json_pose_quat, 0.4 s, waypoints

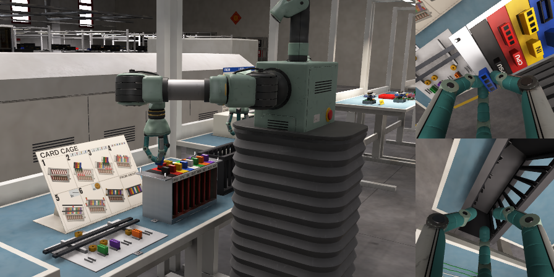R 467 -390 250, 1 1 -100, 100 -1 1, 30, tips 0 -23 147, 20 12 146, -20 11 147. L 458 186 235, -1 -3 -100, -1 -100 3, 7, tips 0 18 146, 5 -7 143, -6 -7 144. Base. Camera -562 1376 627, 55 -81 -20, -83 -56 2
{"right": {"position": [0.467, -0.390, 0.250], "rotation": [0.000, -0.710, -0.704, -0.004], "gripper": 0.030, "thumb": [0.000, -0.023, 0.147], "index": [0.020, 0.012, 0.146], "middle": [-0.020, 0.011, 0.147]}, "left": {"position": [0.458, 0.186, 0.235], "rotation": [0.014, 1.000, -0.005, -0.003], "gripper": 0.007, "thumb": [0.000, 0.018, 0.146], "index": [0.005, -0.007, 0.143], "middle": [-0.006, -0.007, 0.144]}, "base": [0.000, 0.000, 0.000]}

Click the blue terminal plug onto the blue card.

{"right": {"position": [0.466, -0.391, 0.250], "rotation": [0.000, -0.710, -0.704, -0.005], "index": [0.019, 0.012, 0.146]}, "left": {"position": [0.489, 0.075, 0.233], "rotation": [0.016, 1.000, -0.005, -0.002], "gripper": 0.011, "thumb": [0.000, -0.005, 0.133], "index": [-0.015, 0.009, 0.127], "middle": [0.015, 0.009, 0.126]}}
